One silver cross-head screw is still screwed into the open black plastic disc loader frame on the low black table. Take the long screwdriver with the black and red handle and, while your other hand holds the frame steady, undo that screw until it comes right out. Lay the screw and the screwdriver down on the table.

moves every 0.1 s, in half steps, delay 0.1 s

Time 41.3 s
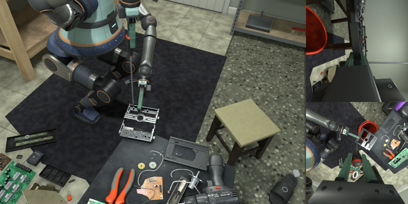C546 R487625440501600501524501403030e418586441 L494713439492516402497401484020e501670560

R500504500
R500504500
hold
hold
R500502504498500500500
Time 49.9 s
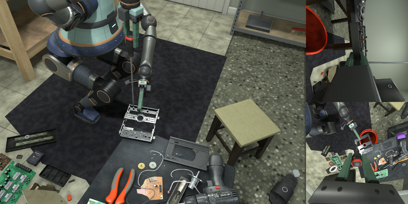C546 R487625440501600501580500441030e419588440 L494714439493516402497401484020e501670560

R502504500500394500500e509512493
R504502500500398500500
R504502500502396500500
R504502500502396500500e509512493
R502502500502396500500
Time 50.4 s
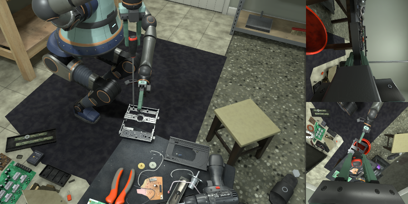C546 R487625440499600501595500532030e422592438 L494714439493516402496401484020e501670560

R502502502500396500500
R502504502500396500500e500502500
R502502502502396500500e498494504
R502502502502396500500
R500502504502398500500e498504498
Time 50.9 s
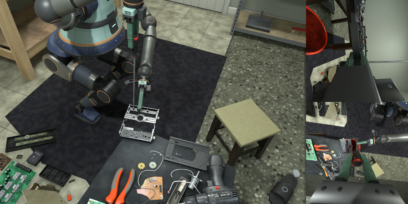C546 R488625441498600500526500596030e423593437 L494714439493516402496401484020e501670560

R500504504502396500500e494498501
R500502504502396500500
R500502502502394500500e496504498
R498504502502396500500e492498501
R498502504502398500500
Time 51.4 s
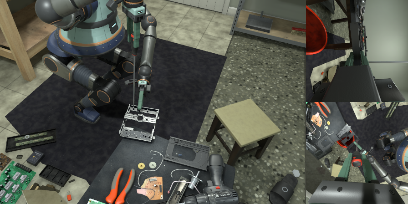C546 R488625441499600499443500582030e423593437 L494714439493516402496401484020e501670560

R498502502500398500500e494504497
R496502500502396500500e492498499
R498502500500396500500
R498504500500396500500e494504497
R498504500500396500500e492500499
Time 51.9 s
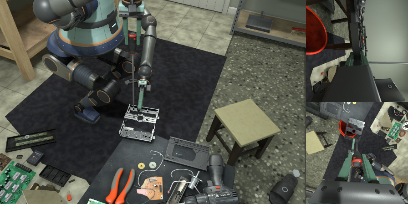C546 R487625441500600499400500491030e422593437 L494713439493516402496401484020e501670560

R498502500500398500500
R498502498500396500500e499512492
R498502498502394500500
R498502498502396500500e501512494
R500502498502404500500
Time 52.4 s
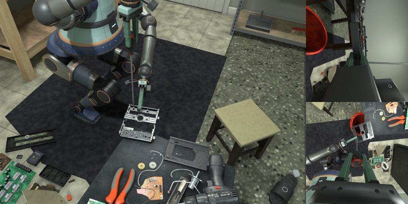C546 R487625441501600499452500412030e422595436 L494714439493516402496401484020e501670560

R500502500500440500500
hold
hold
hold
R500500498
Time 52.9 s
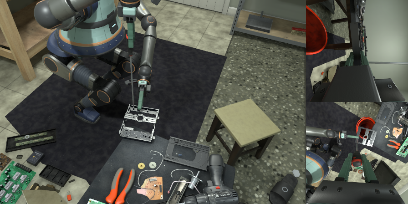C546 R486625441501600500495500400030e422596435 L494714439493516402496401484020e501670560

R500498498500502500500
R500498500500520500500
R500500502500544498500
R500500502500572498500e493490505
R502500502500592500500
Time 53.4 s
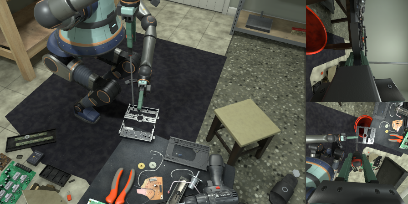C546 R486625441501600500472500404030e422596435 L494713439492516402497401484020e502670560

R502500502500600500500
R502500502500602500500e495486507
R502500502500600500500
R502500502500602500500
R502500500500604500500e497486510
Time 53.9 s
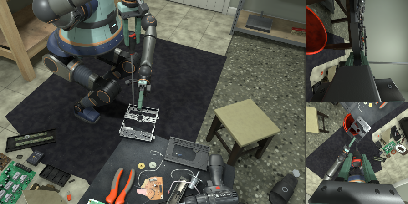C546 R487625441500600499406500466030e421593437 L494713439492516402497401484020e502670560

R502500500500604500500
R502500500500602500500
R502500498500602500500e497484510
R502500500500602500500
R502500500500602500500e499484512
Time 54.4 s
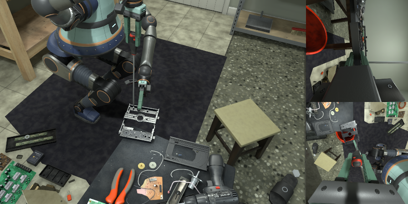C546 R488625441499600499419500559030e421589439 L494713439492516402497401484020e502670560

R500500498500602502500
R500498498500604500500
R500500498500600500500
R500500498500600502500e502504498
R498500498500602500500
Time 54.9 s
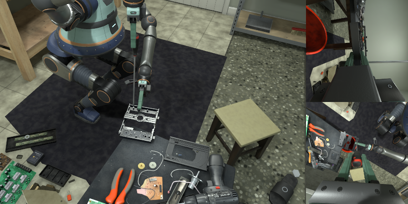C546 R488625441499600500502500600030e420586442 L494713439492516402497401484020e502670560

R498500498500604500500
R498500500500604500500e499506496
R498500500500602500500
R496500498502602500500e497506494
R498498500502604500500
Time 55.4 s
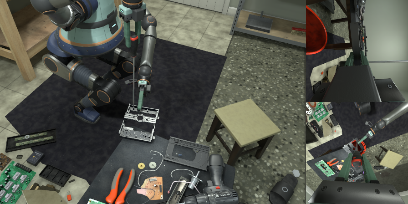C546 R488625440499600501584500555030e420587441 L494713439492516402497401484020e502670560

R498500500500602500500e496504498
R498500502500602500500
R498500500500604500500e495506495
R498500502500602500500
R498500502500602500500
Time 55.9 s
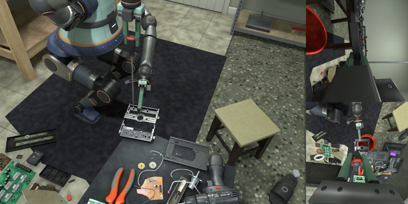C546 R487625440501600501592500462030e419588440 L494713439492516402497401484020e501670560

R498500502500604500500
R498500502500602500500
R498500502500596500500e498500502
R500500502500558500500
hold
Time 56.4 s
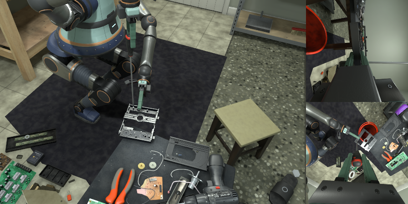C546 R487625441501600500532500405030e418586441 L494713439492516402497401484020e501670560

hold
R500500500500500500500
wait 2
R500502500
R500506500500496500500
R500506500500478500500
R500504500500456500500
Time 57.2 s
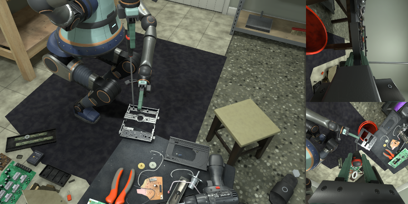C546 R487625441501600500527500404030e418587441 L494714439493516402496401484020e502670560

R500502498500430500500
R500502498502408500500
R502504498502398500500e507512491
R502504498500396500500
R502502498500396500500
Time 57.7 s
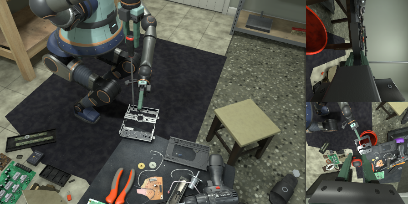C546 R487625440501600501580500440030e419590439 L494714439493516402496401484020e501670560

R502502498500396500500
R502502500500396500500e509510495
R502504500502396500500
R504502500502396500500
R504502502502396500500e504504499
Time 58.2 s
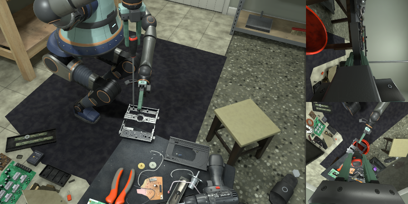C546 R487625440499600501591500542030e422593437 L494714439493516402496401484020e501670560

R502504502500394500500e498494504
R502502502500396500500
R502502502502396500500e500500500
R500504502502396500500e496496501
R500502504502394500500
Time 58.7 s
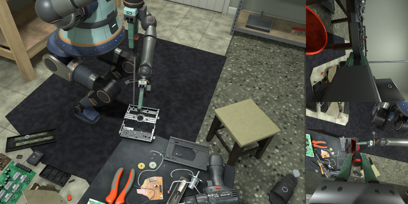C546 R488625441498600500517500599030e423593437 L494714439493516402496401484020e501670560

R500502502502396500500e496502500
R500504502502396500500e494498501
R500502504502396500500
R500502504502394500500e496504498
R498504502502394500500e492498499
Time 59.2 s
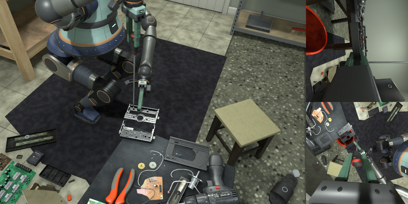C546 R488625441499600499428500569030e423593437 L494714439493516402496401484020e501670560

R496502501502398500500
R496502501502398500500e494504497
R496504500502396500500e492500499
R498502502500394500500
R498504500500394500500e494504497
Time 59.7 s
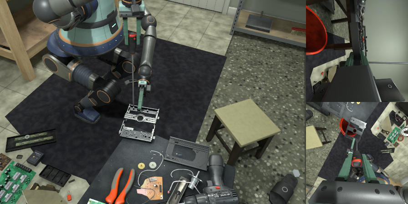C546 R487625441500600499402500480030e422593437 L494714439493516402496401484020e501670560

R498504498502396500500e492500501
R498502498500396500500
R498502498500396500500e499512492
R498502498502396500500
R500502498502402500500
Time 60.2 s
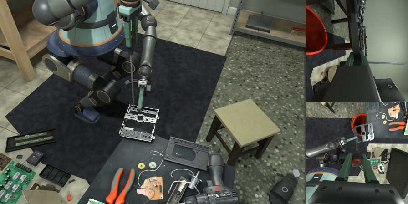C546 R486625441501600499462500408030e421594436 L494714439493516402496401484020e501670560

R500504498502438500500
hold
R500502500500494498500
Re494496501
hold
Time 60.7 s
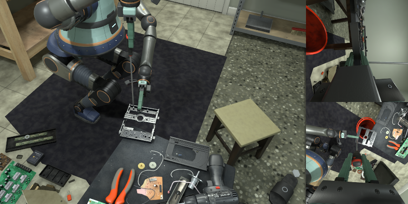C546 R486625441501600500498500400030e422596435 L494714439493516402496401484020e501670560

hold
R500500500
R500498500500504500500
R500498502500522500500
R500500502500542500500
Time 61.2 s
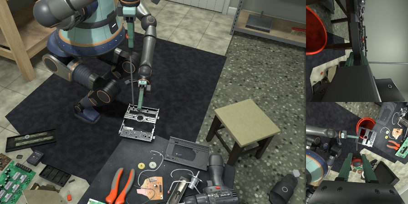C546 R486625441501600500495500400030e422596435 L494713439492516402497401484020e501670560

R502500502500566500500
R502500502500586500500e495488507
R500500502500596498500
R500500502500596498500
R502500502500596500500e497486508
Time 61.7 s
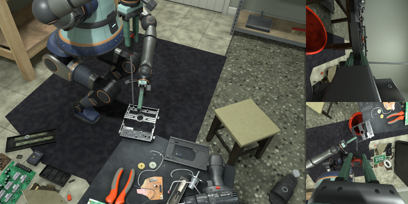C546 R486625441501600499430500428030e421594437 L494713439492516402497401484020e502670560

R504500502500596500500
R502500500500598500500e499486510
R502502500500596500500
R502500500500596500500e499486510
R502500498500596500500
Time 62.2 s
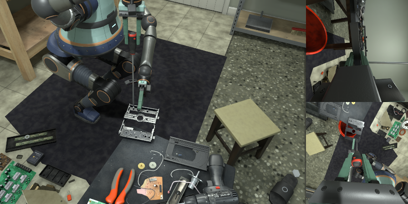C546 R487625442500600499401500511030e421590439 L494713439492516402497401484020e502670560

R502500498500596500500
R502500498500596500500e499484512
R500500500500596500500
R500500500500598500500e502498502
R500500498500596500500
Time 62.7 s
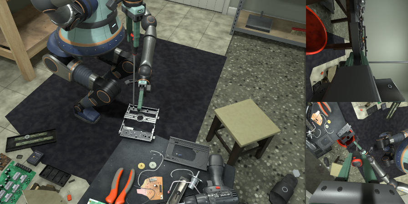C546 R488625441499600500448500586030e420586441 L494713439492516402497401484020e502670560

R500500498500588500500
R500500500500556500500
hold
hold
hold
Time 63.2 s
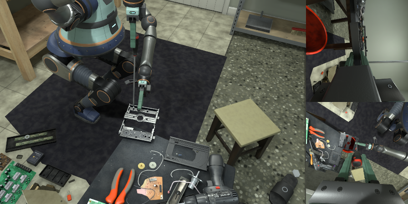C546 R488625441499600500498500600030e420586442 L494713439492516402497401484020e502670560

R500502500
R500504500502496500500
R500504500502478500500
R500504502500454500500
R500504504500424500500
R498502502502402502500
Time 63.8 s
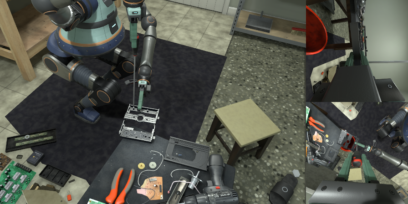C546 R488625441499600500473500596030e421587441 L494714439493516402496401484020e502670560

R498502502502392502500e501514490
R498504502502390500500
R498504502500392500500e499514490
R498504500500392500500
R496502500500390500500e499514490
